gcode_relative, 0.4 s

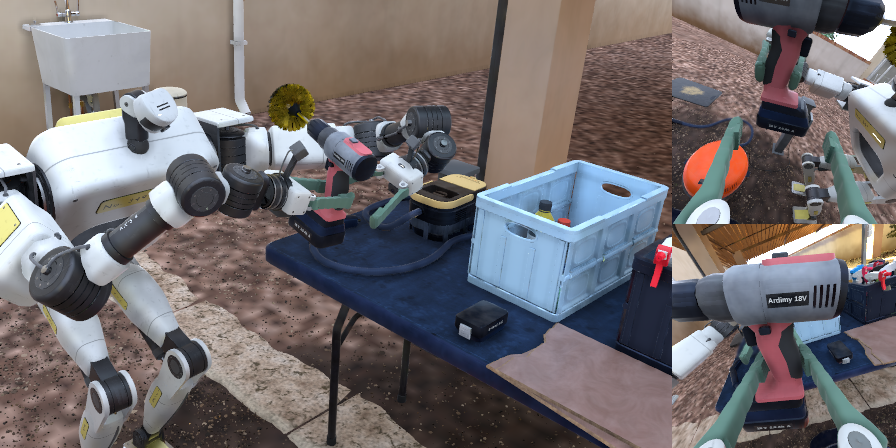R 661 176 336, 1 97 -25, 98 -5 -17, 43. L 625 263 282, -11 -95 -29, -97 4 24, 124. Camera 1586 -753 849, -64 65 -40, 70 72 4

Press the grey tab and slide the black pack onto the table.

T1 G91 G1 X0.0 Y0.0 Z0.0 A0.0 B0.0 C0.0 S33.7
T2 G91 G1 X-5.7 Y-37.3 Z-10.3 A0.6 B0.3 C0.0 S124.0
